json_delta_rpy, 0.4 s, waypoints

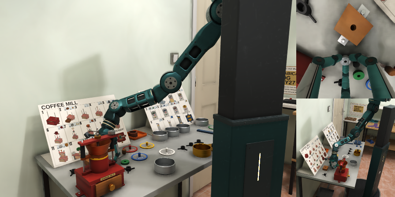R 208 468 21, 0 0 -100, 49 -87 0, 21, tips 0 -19 151, 16 9 151, -16 9 151. Base. Camera -766 576 481, 94 -29 -18, -30 -95 -2

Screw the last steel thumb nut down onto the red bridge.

{"arm": {"position": {"x": -5.7, "y": 3.3, "z": 52.2}, "rotation": {"roll": 0.0, "pitch": 0.0, "yaw": 0.2}, "grip": 0.04, "thumb": {"thumb_x": 0.0, "thumb_y": 9.0, "thumb_z": -4.2}, "index": {"index_x": -10.9, "index_y": -5.9, "index_z": -5.9}, "middle": {"middle_x": 11.0, "middle_y": -7.0, "middle_z": -6.0}}, "base": {"forward": -0.2, "left": 0.0, "turn_left": 0.0}}
